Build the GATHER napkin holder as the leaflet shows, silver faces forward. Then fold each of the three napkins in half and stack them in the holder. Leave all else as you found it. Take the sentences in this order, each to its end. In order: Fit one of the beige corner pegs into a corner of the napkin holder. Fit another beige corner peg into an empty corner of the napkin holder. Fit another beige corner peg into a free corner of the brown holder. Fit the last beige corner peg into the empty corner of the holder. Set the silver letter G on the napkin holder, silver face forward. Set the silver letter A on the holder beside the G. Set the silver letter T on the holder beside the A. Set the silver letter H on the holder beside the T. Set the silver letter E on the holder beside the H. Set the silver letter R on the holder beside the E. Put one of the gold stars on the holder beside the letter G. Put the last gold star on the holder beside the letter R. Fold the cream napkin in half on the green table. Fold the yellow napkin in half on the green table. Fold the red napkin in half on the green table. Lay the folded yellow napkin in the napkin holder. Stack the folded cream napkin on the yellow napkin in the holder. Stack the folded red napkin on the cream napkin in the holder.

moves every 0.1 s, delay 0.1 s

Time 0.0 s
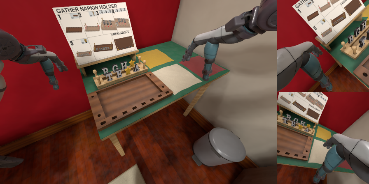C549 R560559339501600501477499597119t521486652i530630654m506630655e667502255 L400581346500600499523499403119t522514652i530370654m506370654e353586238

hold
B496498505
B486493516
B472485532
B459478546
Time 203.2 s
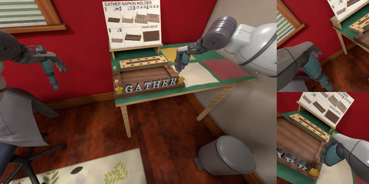C548 R563587376500600500477500597000t521549653i530564655m506562654e660545280 L400581346500600499523499403119t522514652i530370654m506370654e353586238

hold
R501501499
R502501499
R502501498
R502502498
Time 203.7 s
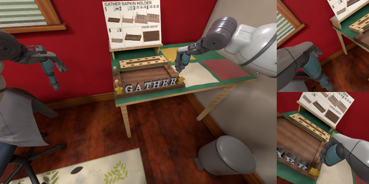C548 R563587375500600500477500597000t521549653i530564655m506562653e660545280 L400581346500600499523499403119t522514652i530370654m506370654e353586238

R502501498
R503501499
hold
R501502500
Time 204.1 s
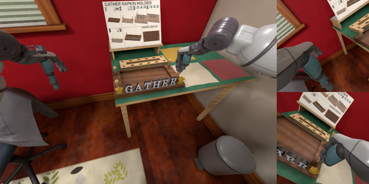C548 R564587375500600500477500597000t521549653i530564655m506563654e661545279 L400581346500600499523499403119t522514652i530370654m506370654e353586238

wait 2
R500500500
R500499500
R500497500
R500494500
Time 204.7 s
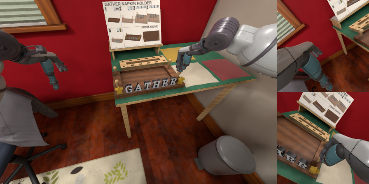C549 R564587374500600500477500597000t521549653i530564655m506563654e661545278 L400581346500600499523499403119t522514652i530370654m506370654e353586238

R500491500
R500489500
hold
R500497501
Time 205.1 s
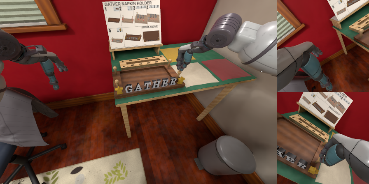C549 R564584374500600500477500597000t521549653i530564655m506563654e661544279 L400581346500600499523499403119t522514652i530370654m506370654e353586238

hold
hold
R500494500t501502499i499498499
R501488501t501497500i500504500m500506501
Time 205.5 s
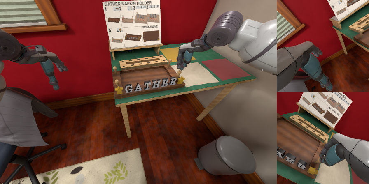C549 R564583375500600500477500597000t521549653i530564655m506563654e661544279 L400581346500600499523499403119t522514652i530370654m506370654e353586238

R506488508t500488501i500511501m500514501
R511494515t500481501i500520501m500515500
R515501522501500501500t500485500i500516500m500514500
R518505526i500511499m500511500
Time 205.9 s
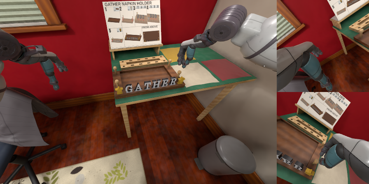C548 R567579378500600500477500597017t521538654i530575655m506576654e660544280 L400581346500600499523499403119t522514652i530370654m506370654e353586238

R521507529
R522508530501500500500
R523509532t500499500
R524509533
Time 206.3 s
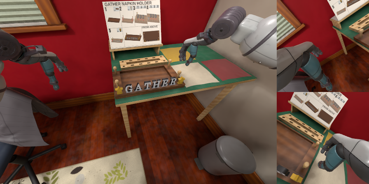C549 R575581389499600501476499597036t521530653i530586654m506586654e659545281 L400581346500600499523499403119t522514652i530370654m506370654e353586238

R524508534502501500500
R524508533
R523508532502500500500e495502508
R522509531
